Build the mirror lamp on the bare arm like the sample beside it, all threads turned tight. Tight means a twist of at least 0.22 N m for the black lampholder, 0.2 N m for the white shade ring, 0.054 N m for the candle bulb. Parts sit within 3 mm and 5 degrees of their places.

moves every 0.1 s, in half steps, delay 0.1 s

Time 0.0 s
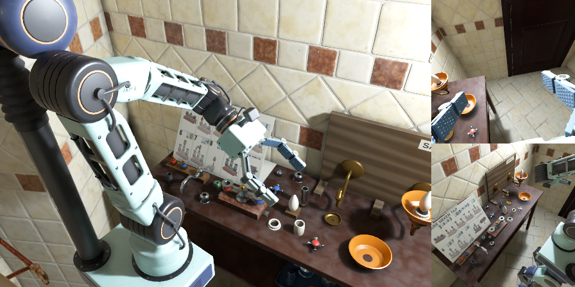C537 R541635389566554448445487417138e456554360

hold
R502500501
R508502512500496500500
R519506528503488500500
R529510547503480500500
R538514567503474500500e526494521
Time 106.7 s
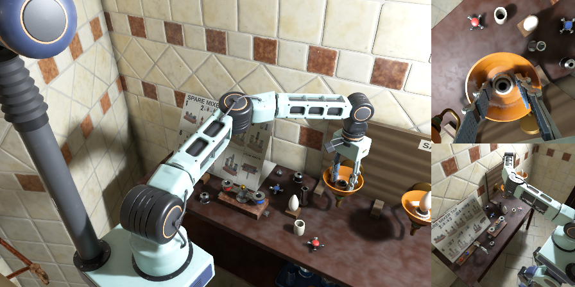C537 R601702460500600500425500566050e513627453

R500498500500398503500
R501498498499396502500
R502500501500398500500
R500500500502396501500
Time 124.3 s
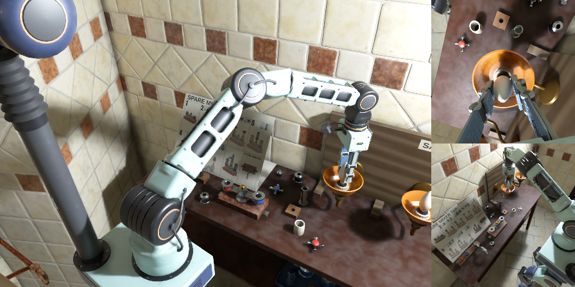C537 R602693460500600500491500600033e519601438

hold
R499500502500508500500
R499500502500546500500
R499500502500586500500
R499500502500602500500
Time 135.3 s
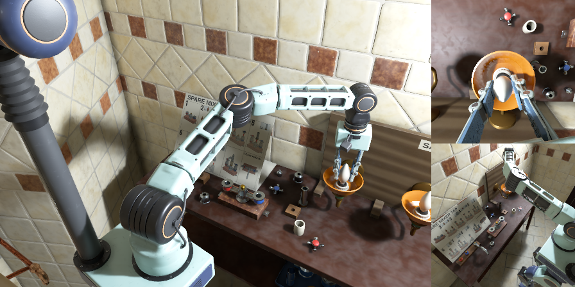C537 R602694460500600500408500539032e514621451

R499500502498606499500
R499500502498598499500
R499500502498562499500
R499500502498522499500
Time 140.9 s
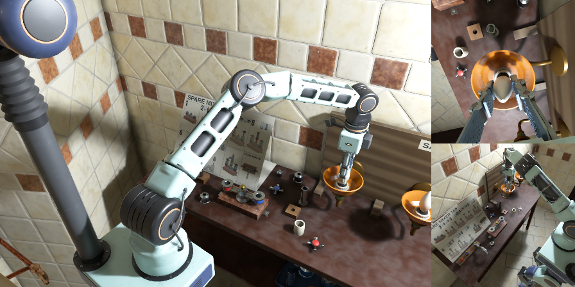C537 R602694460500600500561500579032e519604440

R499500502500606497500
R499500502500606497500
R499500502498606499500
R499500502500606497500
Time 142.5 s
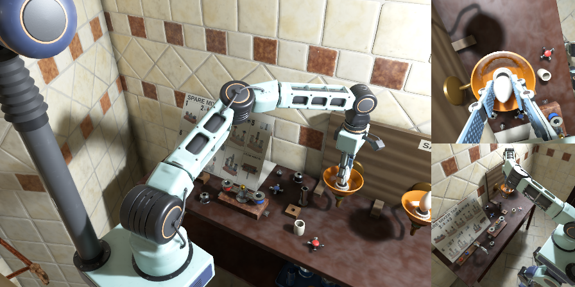C537 R601695460500600501432501427032e514617450

R500500503497606500500
R500500503500602500500
R499500502500586500500
R499500502500568500500
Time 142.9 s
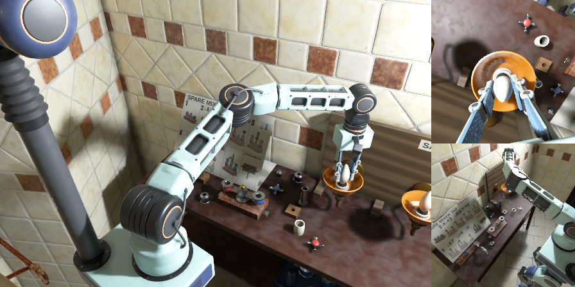C537 R602695460500600500400500506032e514620451

R499500502500558500500
R498500499500556500500
R497500497500556500500
R497500497500556500500
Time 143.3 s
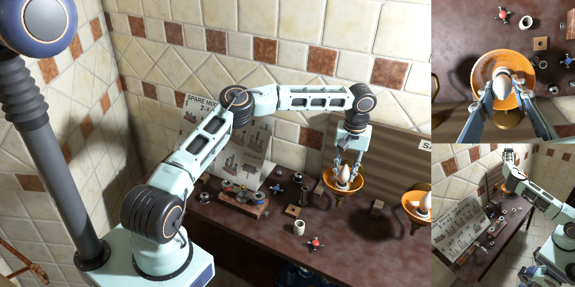C537 R602695461500600500412500547033e514622451

R497500497500556500500
R497500497500552500500
R496500499499534502500
hold
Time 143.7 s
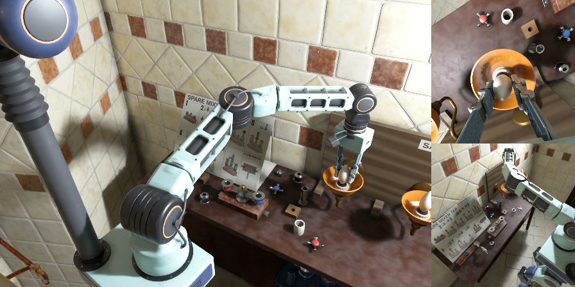C537 R602695461501600500435500576033e514622451

hold
R496500499500502500527
hold
R496500499
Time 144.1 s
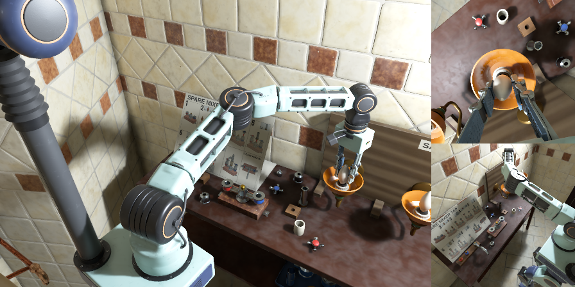C537 R602695461500600500437500578034e514622451

hold
hold
hold
R501498498
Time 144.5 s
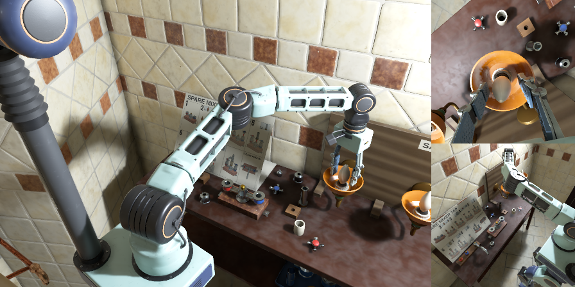C537 R601695461500600500438500578060e514622451

R500484500
R500466500
R500444500
R500428500
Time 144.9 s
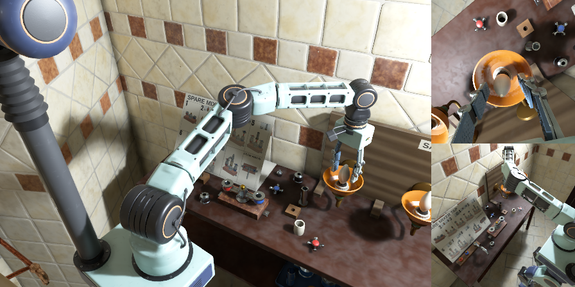C537 R602688461500600500438500578060e514619450

R498422499e504472488
R494424495
R474440484
R451454471
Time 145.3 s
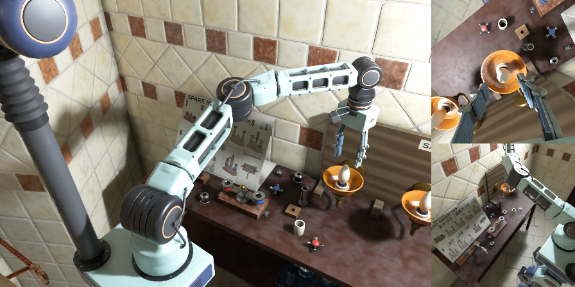C537 R600673459501600500437501578060e514614449

R433470462
R423480456
R421484452499500502500
R424486454
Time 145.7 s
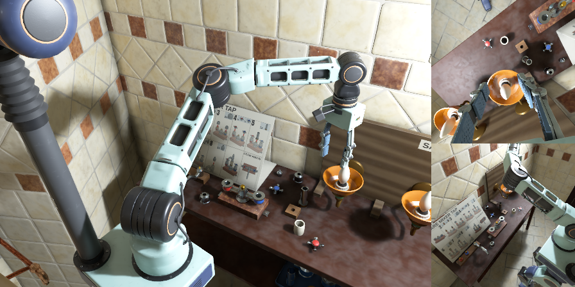C537 R585667451501600501437500578060e499606453

R441490465
R460494476
R482498488
R495500496
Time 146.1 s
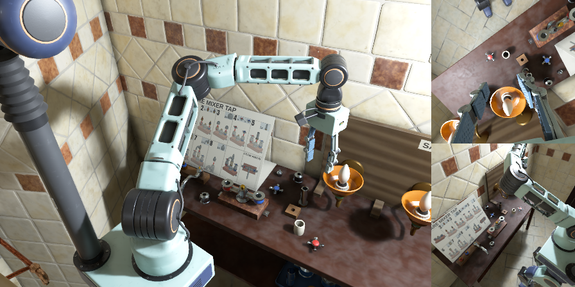C537 R574665444501600500437500578060e487600455

hold
hold
hold
hold
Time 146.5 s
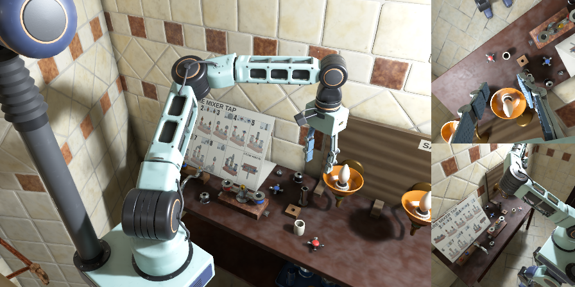C537 R574665443500600500437500578060e486600455

hold
hold
hold
hold
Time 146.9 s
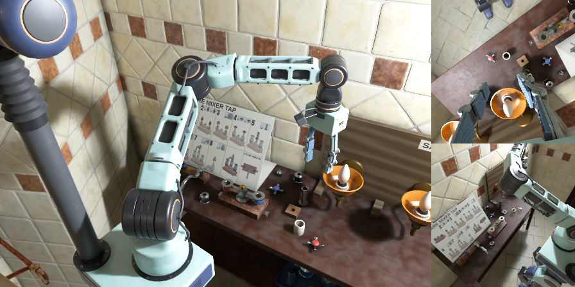C537 R574665443500600500437500578060e486600455

hold
hold
hold
hold
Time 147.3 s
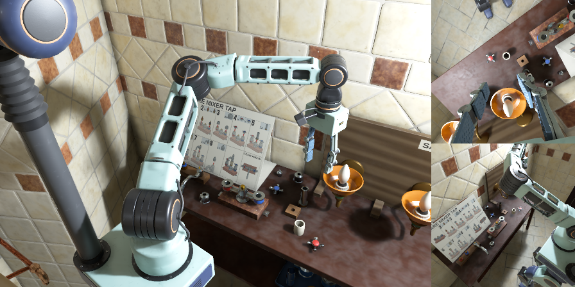C537 R574665443500600500437500578060e487600455

done
